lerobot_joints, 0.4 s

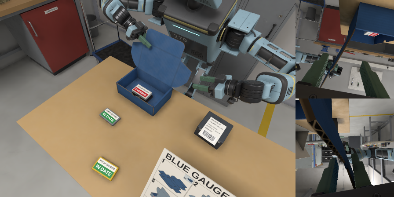R joints 130 61 -86 128 135 -35 -50, 413 -66 228, 2 92 -38, -98 -6 -18, 24. L joints 109 78 -71 113 150 -62 -72, 442 235 178, -1 -92 -39, 100 -2 3, 56. Torso joints 312. Base. Camera 1000 362 712, -50 -37 -79, -62 79 3
{"right_j1.pos": 130.2, "right_j2.pos": 61.2, "right_j3.pos": -85.7, "right_j4.pos": 128.1, "right_j5.pos": 134.5, "right_j6.pos": -35.4, "right_j7.pos": -50.1, "right_grip.pos": 22, "left_j1.pos": 108.8, "left_j2.pos": 78.4, "left_j3.pos": -71.3, "left_j4.pos": 112.9, "left_j5.pos": 149.7, "left_j6.pos": -62.0, "left_j7.pos": -72.1, "left_grip.pos": 51, "t1.pos": 312.1, "forward.pos": 0.0, "left.pos": 0.0, "turn_left.pos": 0.0}

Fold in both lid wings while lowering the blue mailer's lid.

{"right_j1.pos": 131.5, "right_j2.pos": 55.9, "right_j3.pos": -86.4, "right_j4.pos": 118.0, "right_j5.pos": 137.2, "right_j6.pos": -40.2, "right_j7.pos": -44.0, "right_grip.pos": 0, "left_j1.pos": 105.7, "left_j2.pos": 83.6, "left_j3.pos": -71.1, "left_j4.pos": 120.5, "left_j5.pos": 153.3, "left_j6.pos": -56.9, "left_j7.pos": -74.2, "left_grip.pos": 51, "t1.pos": 314.7, "forward.pos": 0.2, "left.pos": -0.1, "turn_left.pos": 0.0}
